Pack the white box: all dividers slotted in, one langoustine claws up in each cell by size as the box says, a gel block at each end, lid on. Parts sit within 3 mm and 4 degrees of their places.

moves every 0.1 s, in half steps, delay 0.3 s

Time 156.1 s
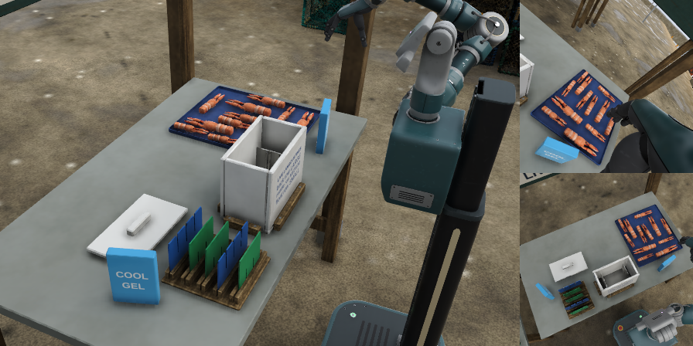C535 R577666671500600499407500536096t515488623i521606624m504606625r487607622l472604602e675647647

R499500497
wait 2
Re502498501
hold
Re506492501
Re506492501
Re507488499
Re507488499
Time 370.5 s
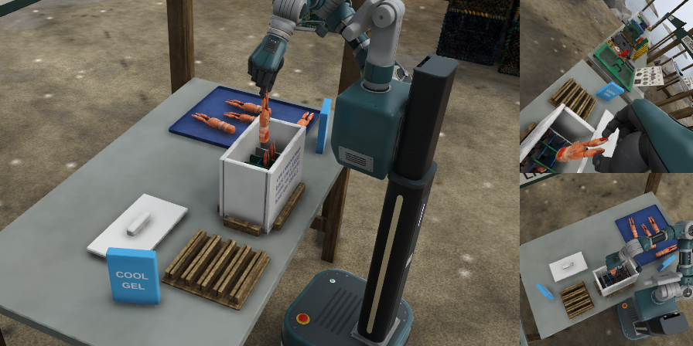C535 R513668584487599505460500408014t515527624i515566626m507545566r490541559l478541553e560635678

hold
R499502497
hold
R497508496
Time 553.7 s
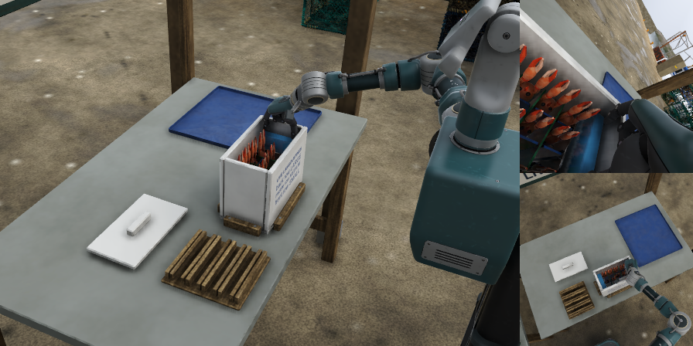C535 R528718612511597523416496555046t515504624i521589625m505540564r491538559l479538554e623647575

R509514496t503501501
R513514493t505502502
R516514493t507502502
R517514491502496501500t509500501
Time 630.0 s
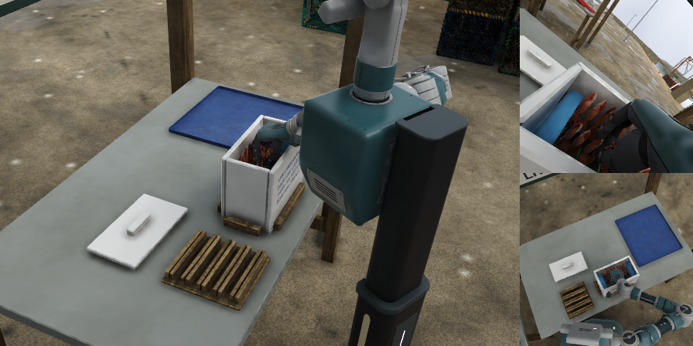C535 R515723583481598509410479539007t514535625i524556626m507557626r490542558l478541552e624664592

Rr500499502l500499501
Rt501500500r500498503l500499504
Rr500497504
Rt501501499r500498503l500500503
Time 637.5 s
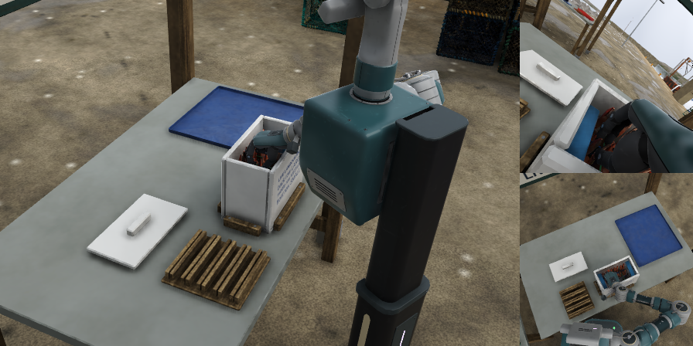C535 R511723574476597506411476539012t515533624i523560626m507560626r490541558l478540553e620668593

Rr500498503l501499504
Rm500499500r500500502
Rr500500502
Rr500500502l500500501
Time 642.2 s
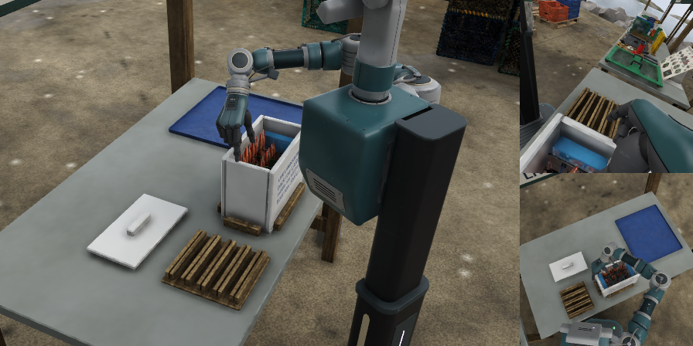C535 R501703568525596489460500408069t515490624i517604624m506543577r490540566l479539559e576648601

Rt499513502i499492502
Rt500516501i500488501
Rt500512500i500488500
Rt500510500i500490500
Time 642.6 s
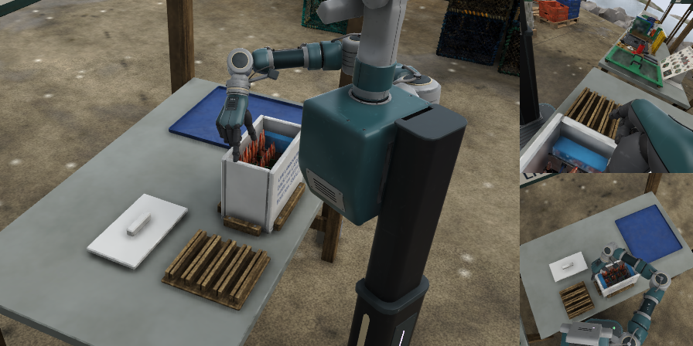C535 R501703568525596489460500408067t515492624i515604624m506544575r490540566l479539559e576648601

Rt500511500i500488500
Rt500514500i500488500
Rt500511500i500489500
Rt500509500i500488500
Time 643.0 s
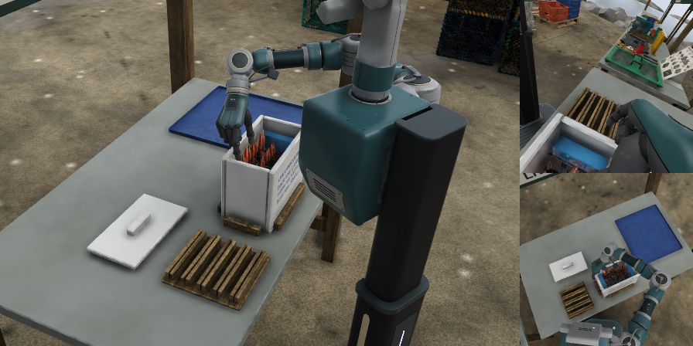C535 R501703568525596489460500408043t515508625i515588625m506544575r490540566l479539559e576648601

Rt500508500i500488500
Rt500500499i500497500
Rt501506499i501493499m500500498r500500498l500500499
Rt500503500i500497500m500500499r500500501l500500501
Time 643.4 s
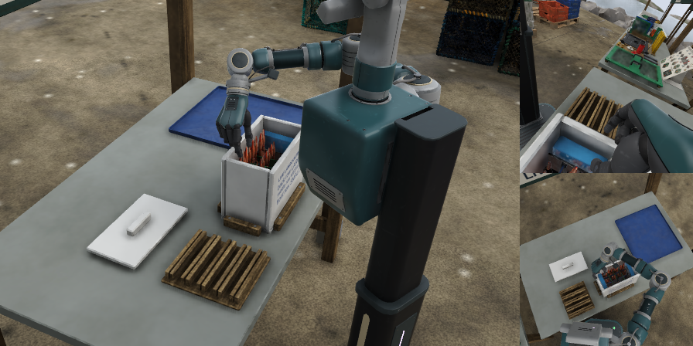C535 R501703568525596489460500408019t515523625i515570626m506543575r490540566l479539559e576648601

Rr500500501l500500501
Ri500499500m500500501r500500501
Rt500505499i500493499m500500499r500500498l501500498
Rt500501500i499499500m500500501r499500500l501500500
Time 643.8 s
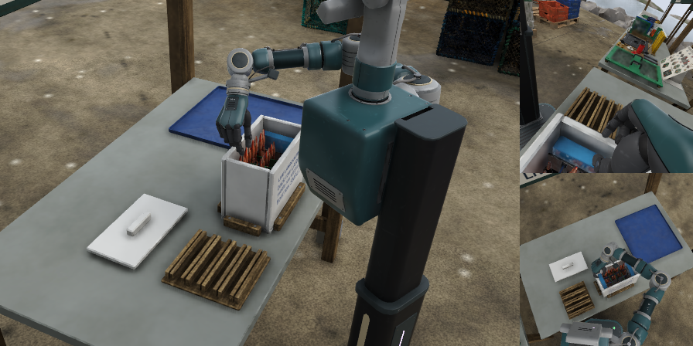C535 R501703568525596489460500408013t515527624i516566625m506543573r490540566l478539559e576648601

R510504499499500502500r500500501
R521508500498500503500r500500501l500500501
R533514502497500505500i500501500
R537514504496500507500
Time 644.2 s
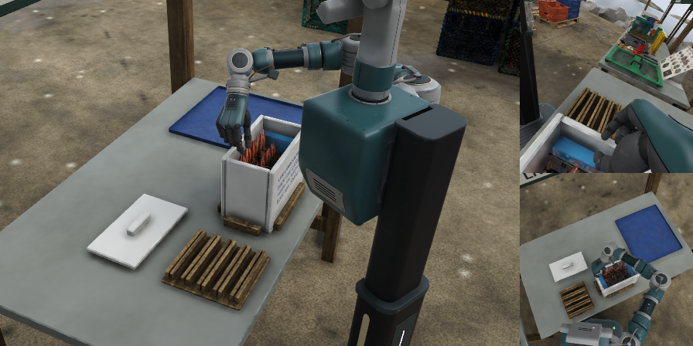C535 R502703568525596489460499408010t515529624i515564625m506543574r490540566l479539560e577648601

R538516505496500507500
R538518505496502507500
R539518504496502507500
R539518504496502507500
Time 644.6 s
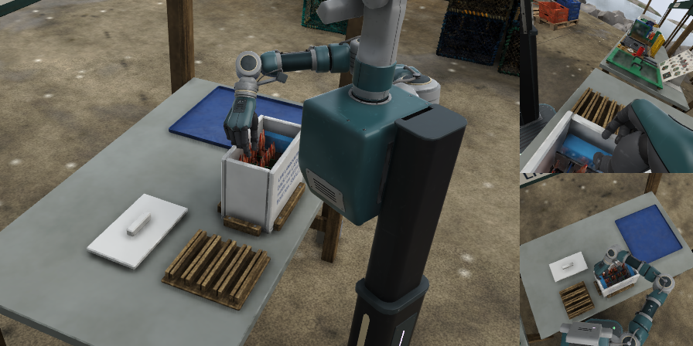C535 R509706569520597486460495408011t515528624i515565625m506543574r490540566l479539560e586650602

R539518504496500507500
R537518503496500507500e543506497
R533514502497500505500
R526510503500500504500
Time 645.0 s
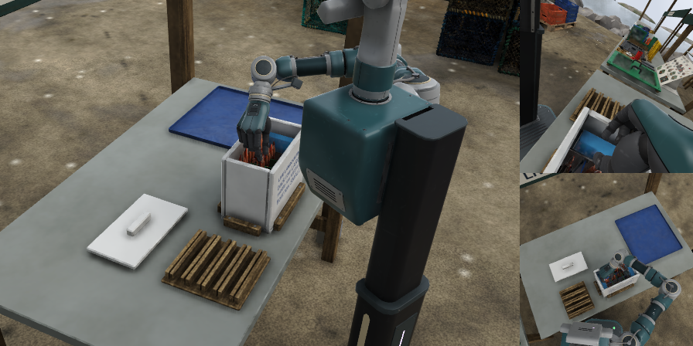C535 R517710570515597483460491409011t515528624i515565625m506543574r490540566l479539560e596653602

R516506500
R506502497499500502500
R499500497
hold
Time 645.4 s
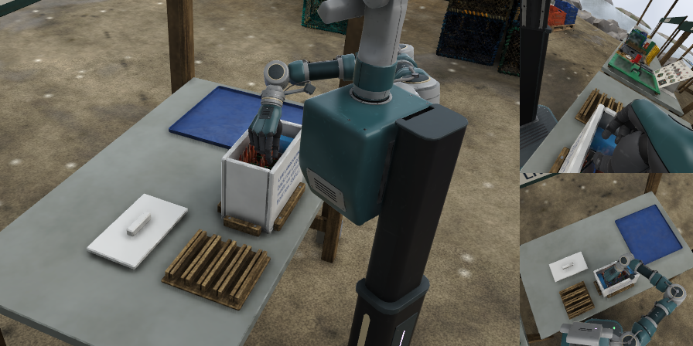C535 R522712571512598482460488409011t515528624i515565625m506543574r490540566l479539560e602654601

hold
R499512497
R499528497
R499546497
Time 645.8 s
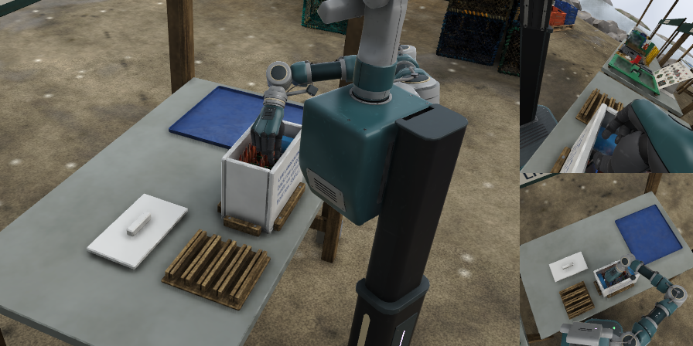C535 R522713571512598481460487409011t515528624i515565625m506543574r490540566l479539560e602654601

R499554497
R499550497
R499540497e492512498
R501530498
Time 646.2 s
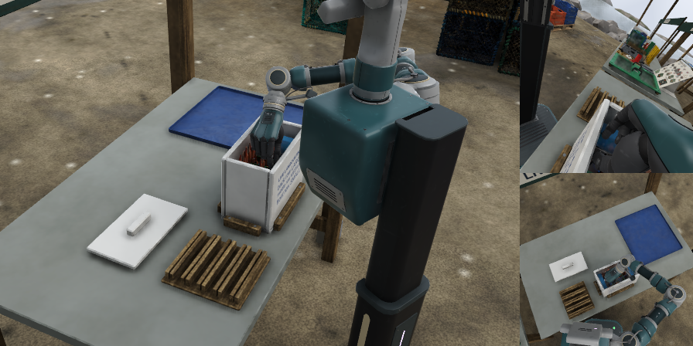C535 R522719571512598481460487409011t515528624i515565625m506543574r490540566l479539560e601658600

R501522498
R500512496
R499504497
hold
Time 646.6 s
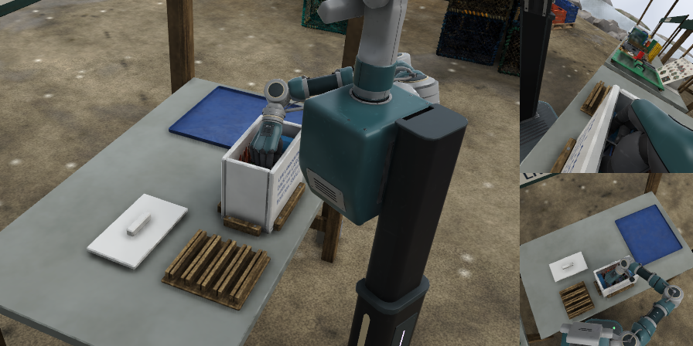C535 R522727571512598481460487409011t515528624i515565625m506543574r490540566l479539560e600660600

hold
Rt500502500i500499500
Rt500505499i500495499m500500498r500500498l500500498
Rm500500497r500500497
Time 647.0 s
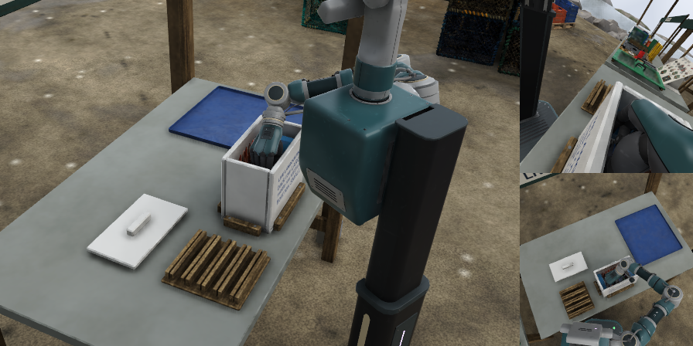C535 R522728571512598481460487409011t515528624i515565625m506543574r490540566l479539560e600660600

Rt500505499m500500497r500500497l501500497
Ri501496499m500500497r500500497
Rm500500497r500501498l500501498
Rr500501498
hold
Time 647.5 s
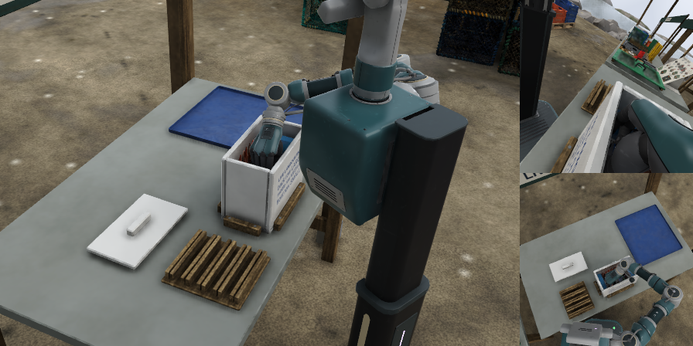C535 R522728571512598481460487409010t515529624i515564625m506543571r490540563l479539557e600660600

R497498496
R497494498497500501500
R496494500
R495496502495502502500
R494500499494500503500
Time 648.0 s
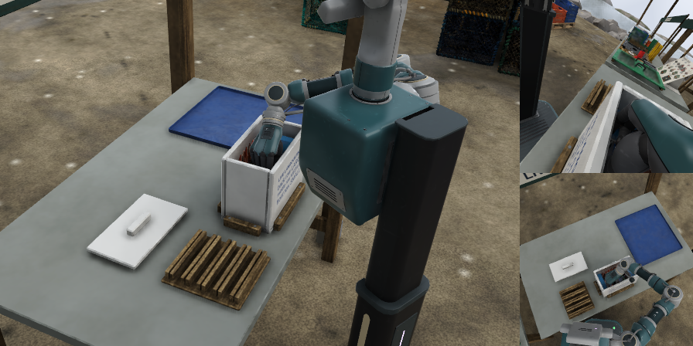C535 R522728571512597481460487409009t515529624i516564625m506543569r490541561l478540556e600660600

R496500500494500503500
R497502498
R498502499
R499502497
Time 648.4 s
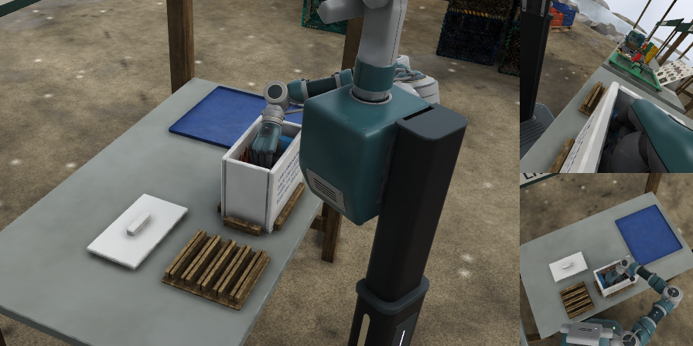C535 R521728572510597477460483410009t515529624i516564625m506543569r490541561l478540556e600661600

hold
hold
R499500497
hold
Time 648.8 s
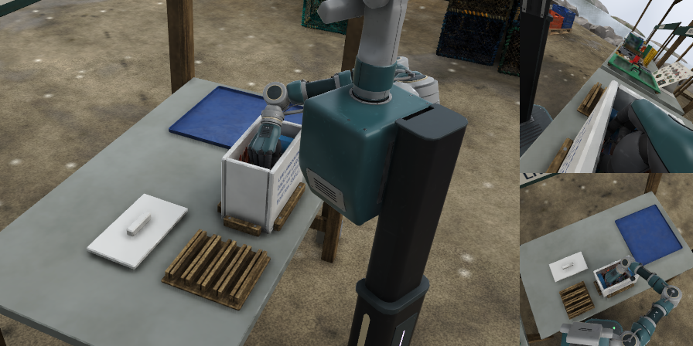C535 R521728572509597476460482410009t515529624i516564625m506543569r490541561l478540556e599662600

hold
Rt501502500i500498500
Rt500499500i500499500
Ri500501500
Rt500499500
Ri500501500
hold
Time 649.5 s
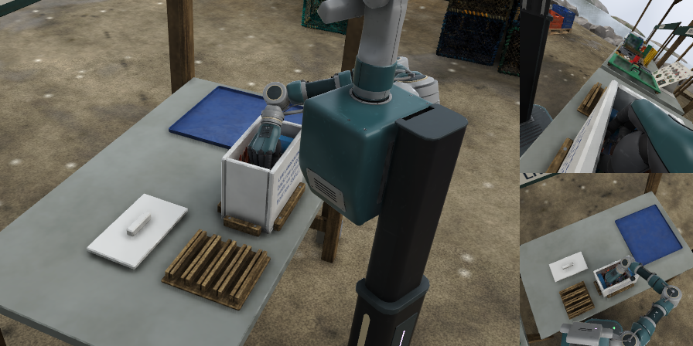C535 R520728572510597476460482410012t515528625i516565626m506543569r490541561l478540556e599662600

hold
R500490496i500501500
R503480499
R508472514503500499500
R516472532506500497500m500500502r500500502l500500502
R523484549509500496500m500499503r500499503
R525498553510500494500i499500500m500499503r500499503
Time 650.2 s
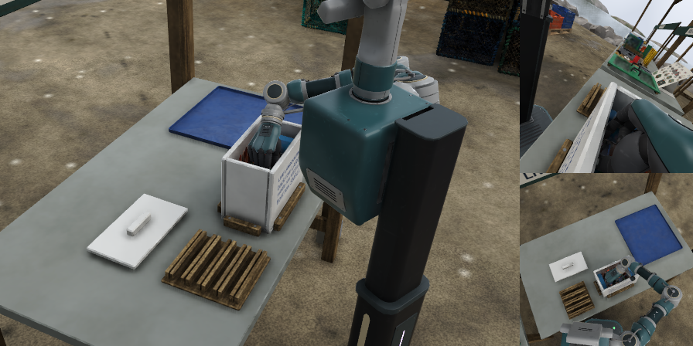C535 R521726572510597477460482410012t515528625i516566626m506543569r490541561l478540556e600660600

R518514533m500500502r500500502l500500502e503492502
R507522513m500501502r500500502
R501524498503498499500
R497520496m500501502l501499501
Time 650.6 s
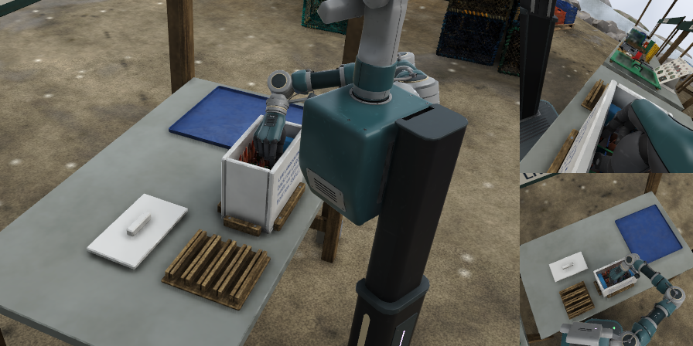C535 R526724583513598482459489409012t515528625i515566626m506542572r490540564l478540558e603658600

R499510497502500501500
R499504497
hold
hold
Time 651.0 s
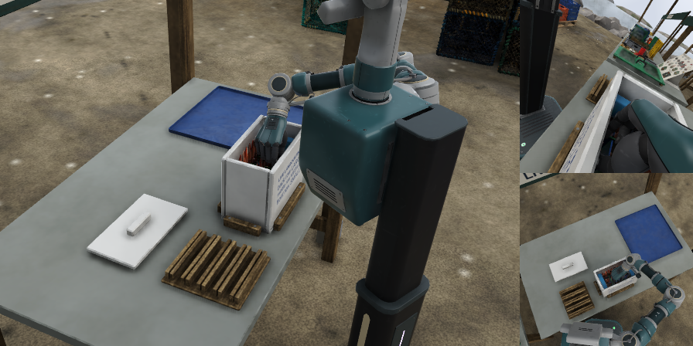C535 R526728583513598483460490409012t515528625i515566626m506543574r490540566l479539559e602659600

hold
hold
hold
Rt500501500i500498500
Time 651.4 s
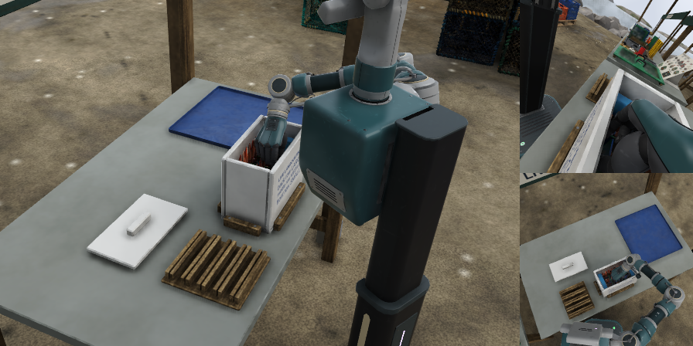C535 R526728583512598483460490409012t515528625i515566626m507544574r490540566l479539560e602659600

Rt501505499i501495499m500500499r500501499l500500499
Rt500502500i500498500m499500500r500501500l500501500
Rt500502499i500497499
Rt500504499i500495499m500500498r500500499l500500499
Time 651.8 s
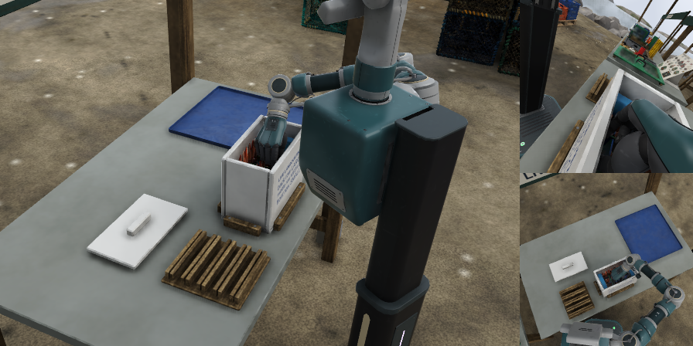C535 R526728583512598483460490409011t515528625i515565626m507544574r490540566l479539560e602659600

Rm500500497r500500497l500500497
Rm500500497
Rm500500497r500500497l500500498
Rt500505499l500500498
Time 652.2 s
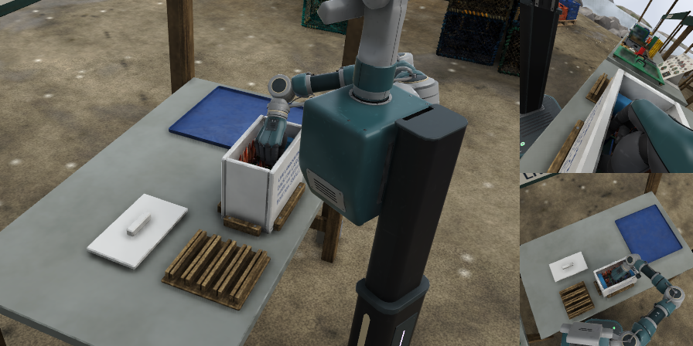C535 R526728583512598483460490409009t515529624i515564625m506544573r490541565l479539559e602659600

Rm500500498
hold
hold
R499496497501500498500
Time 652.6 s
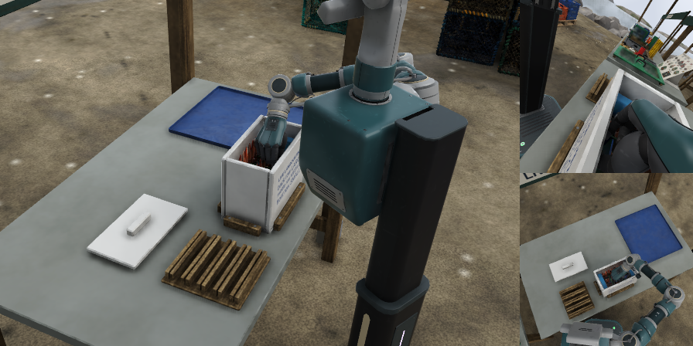C535 R526728583512598483460490409009t515529624i515563625m506544569r491540561l478540556e602659600

R497494494505500498500
R495494488512498495500
R494496483517498494500
R492498482518498492500
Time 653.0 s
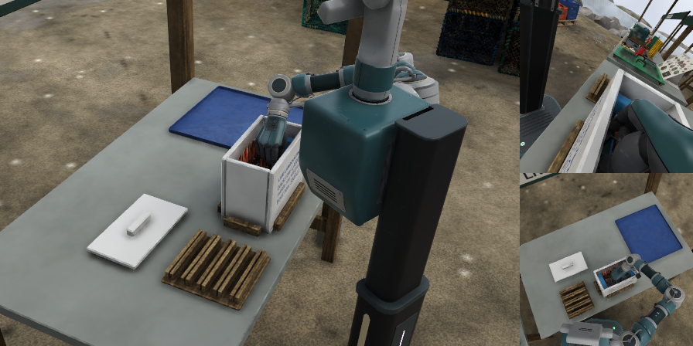C535 R526728583513598484460490409009t515530624i515563625m506544569r491540561l478540555e602659600

R493500484516500493500
R494500490512500495500
R497502494
R499502497
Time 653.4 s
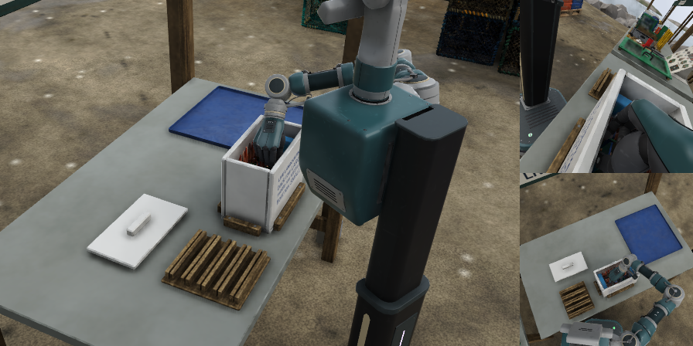C535 R524727581517598495461502408009t515530624i515563625m506544569r491540561l478540555e599656601

hold
hold
R499500497
hold
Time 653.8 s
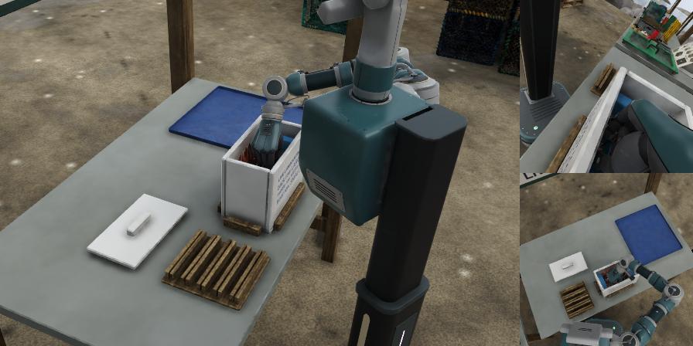C535 R524728580519598498461506408009t515530624i515563625m506544569r491540561l478540555e599656601

hold
Rt501503499
Rt500501500i500499500
Rt500499500i500501500
Rt500499500i500501500
Rt500499500i500501500
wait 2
R500488496
R500472496
R499452497i500501500m500500501r500500501
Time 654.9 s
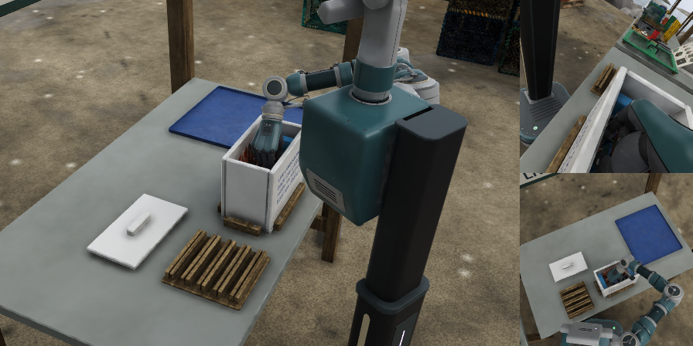C535 R524728580519598498461506408012t515528624i515565626m506544569r491540561l478540555e599656601

R492440498499500497500m500500502r500500502l500500502e497470505
R471432502496500495500m500499503l501499502
R449432506492500493500m500499503r500500502l501499503
R434436507490502492500m500500502r500500502l500500502
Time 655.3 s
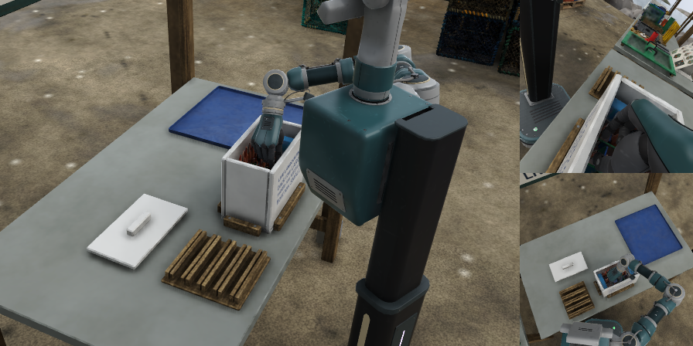C535 R523718580519598498461506408012t515528624i515566626m506544570r491540563l478539556e599653602

R434442507489502491500m500500502
R447454505491502495500m500501502r499500502l500500501
R464468503495500497500
R484484500r500500501
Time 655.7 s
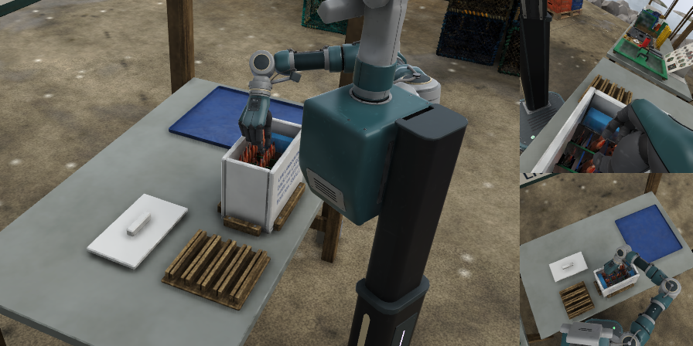C535 R512707582524597492460502408012t515528624i515566626m506543573r491540565l479539558e587649602

R494494499498500499500
hold
hold
R511504501502500501500
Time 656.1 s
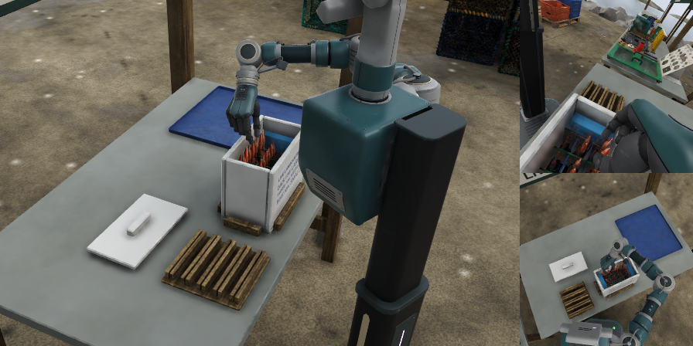C535 R507703582525596488460500408012t515528624i515566626m506544574r490540566l479539559e582648602

R525512505503500502500e526498503
R548522513503500504500e551500503
R564528517503502506500
R575534521504502509500
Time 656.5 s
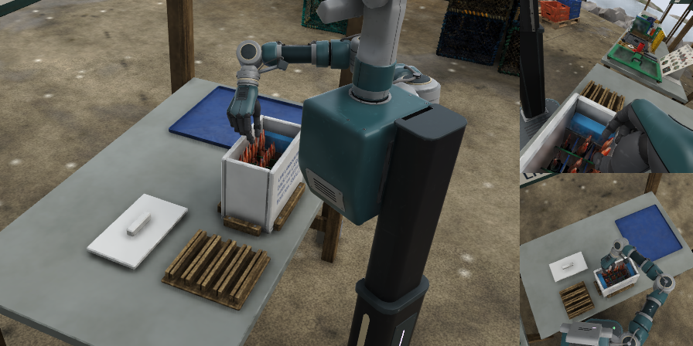C535 R511705583524596490460500408012t515528624i515566626m506544574r490540566l479539559e584648602

R577536522504500509500
R571540521503500506500
R559546517503500504500
R535552511503500504500e529514493
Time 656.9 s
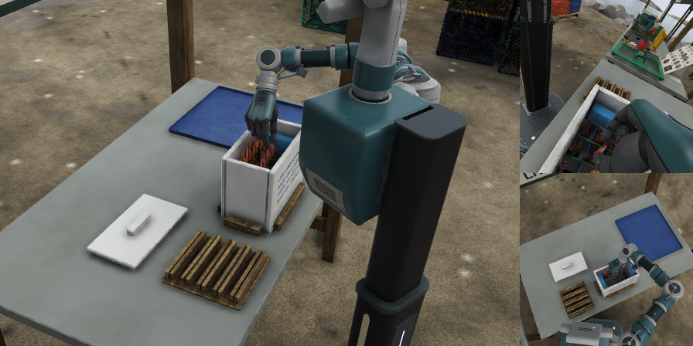C535 R523711588519598491459500409012t515528624i515566626m506544574r490540566l479539559e599650602

R514556503e506516497
R501550498
R499540497
R499528497
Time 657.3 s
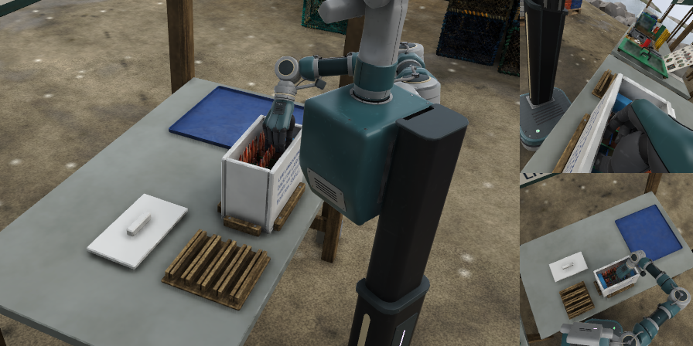C535 R532721591516598493459500409012t515528624i515566626m506544574r490540566l479539559e607653601

R500520496
R499512497
hold
R501500498
